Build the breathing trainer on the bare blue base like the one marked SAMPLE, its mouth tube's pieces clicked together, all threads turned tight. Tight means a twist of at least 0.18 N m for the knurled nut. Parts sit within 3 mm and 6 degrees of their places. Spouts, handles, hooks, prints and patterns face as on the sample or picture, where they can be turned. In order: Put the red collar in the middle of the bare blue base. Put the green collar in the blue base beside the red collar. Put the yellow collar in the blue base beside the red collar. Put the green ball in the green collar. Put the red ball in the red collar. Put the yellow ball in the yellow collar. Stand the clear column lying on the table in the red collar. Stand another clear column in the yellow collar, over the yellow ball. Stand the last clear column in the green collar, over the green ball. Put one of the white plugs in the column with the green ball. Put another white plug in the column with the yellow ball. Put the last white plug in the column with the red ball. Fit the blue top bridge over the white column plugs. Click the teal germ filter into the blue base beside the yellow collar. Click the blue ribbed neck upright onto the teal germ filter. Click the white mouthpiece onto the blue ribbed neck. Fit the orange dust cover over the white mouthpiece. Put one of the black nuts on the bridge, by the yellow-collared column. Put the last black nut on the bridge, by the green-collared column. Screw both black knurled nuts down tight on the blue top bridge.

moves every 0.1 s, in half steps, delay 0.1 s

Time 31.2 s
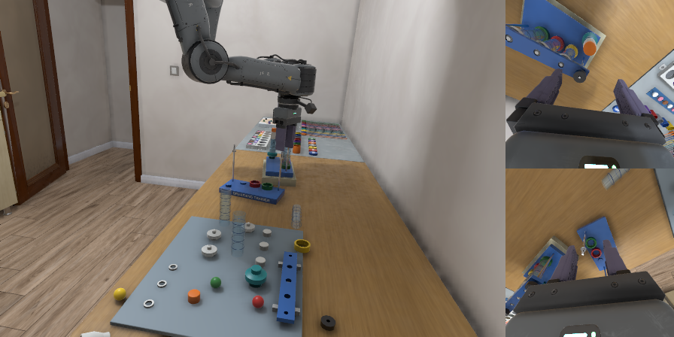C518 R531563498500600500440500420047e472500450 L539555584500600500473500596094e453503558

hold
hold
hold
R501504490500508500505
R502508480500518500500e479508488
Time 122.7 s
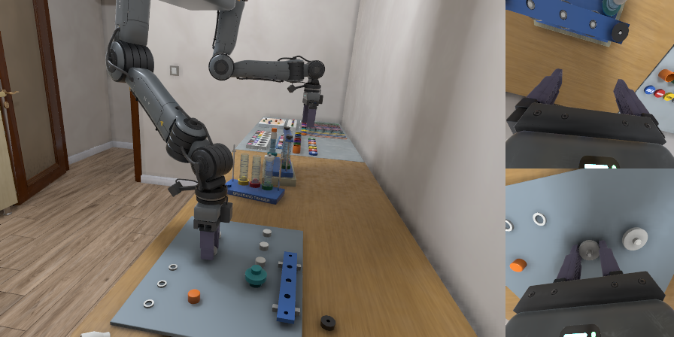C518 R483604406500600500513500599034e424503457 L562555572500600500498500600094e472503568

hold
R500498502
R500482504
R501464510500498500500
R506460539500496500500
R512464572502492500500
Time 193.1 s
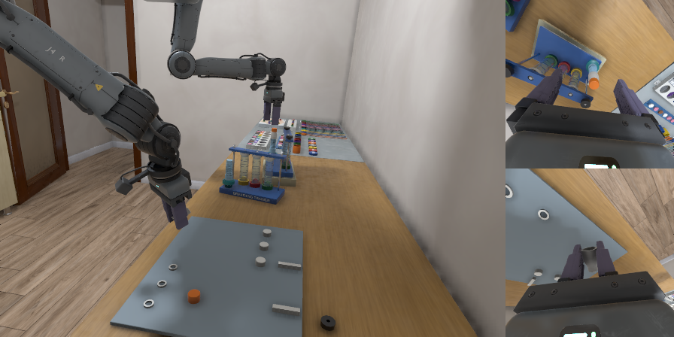C518 R465588419515594530429489570026e392481386 L524555573500600500472500596094e437503546

R528482606523494476500
R528480606523494476500
R528480606525494477500e493520545
R528478606525496477500
R526478606525494477500
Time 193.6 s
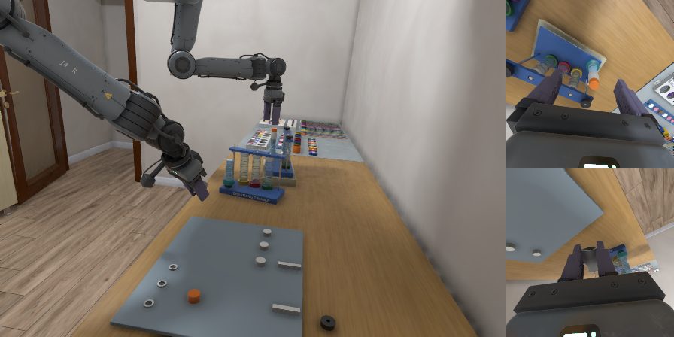C518 R472584446531581549424490564026e390485394 L524555573500600500472500596094e437503546

R526480604525494477500
R526480604525494477500
R526478606525494477500
R524478605523496478500
R524476605523496478500
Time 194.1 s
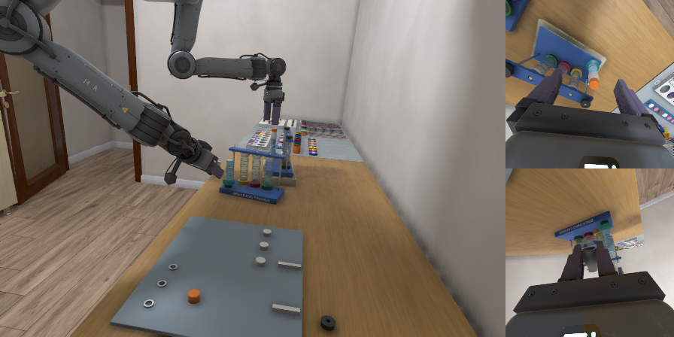C518 R480578476544559568419494558026e393491406 L524555573500600500472500596094e437503546

R524478603525494477500
R525478597523494478500
R522482589520494480500
R513500562514496485500
R507516531507498493500
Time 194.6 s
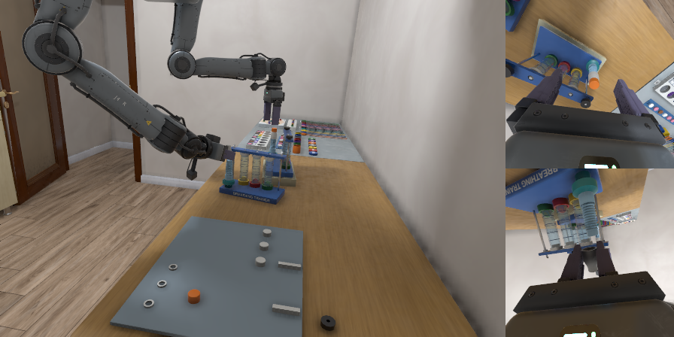C518 R487572506550530581415499553026e405499421 L524555573500600500472500596094e437503546

R503514512
R502504502502500500500
hold
hold
R500512500
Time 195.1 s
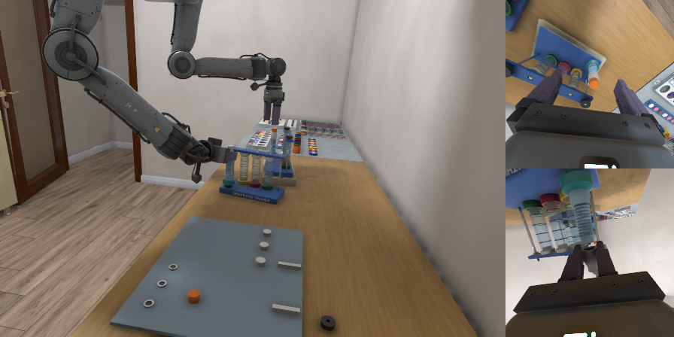C518 R488574508550527582415500552026e408500422 L524555573500600500472500596094e437503546

R500520500
R500518500
R498514500498500500500
R498514500
R500514498
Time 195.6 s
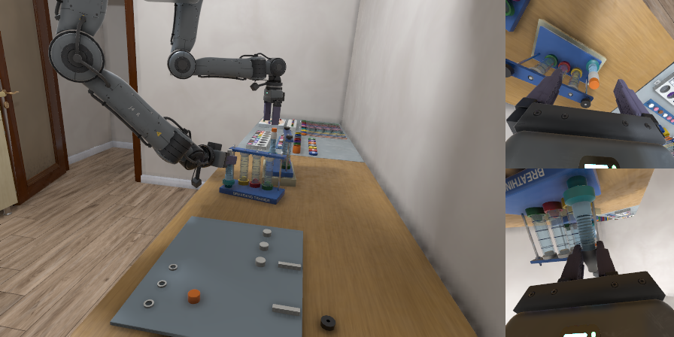C518 R488577508550527582415500552026e411501423 L524555573500600500472500596094e437503546

R498514498
hold
hold
R496518496496500504500
R495526493493500505500
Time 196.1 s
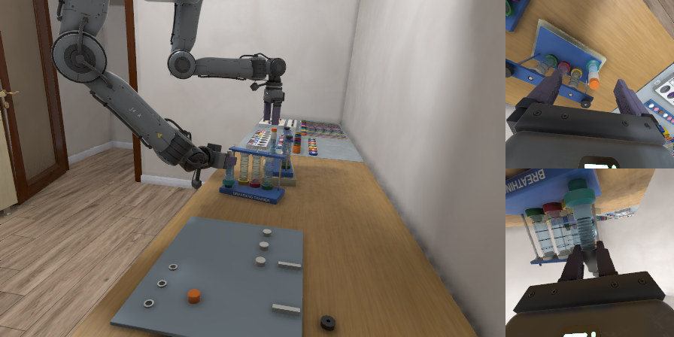C518 R488578508551526582415500552026e412501423 L524555573500600500472500596094e437503546

R491532491
R489532489491500505500
hold
R489532489491500507500
hold
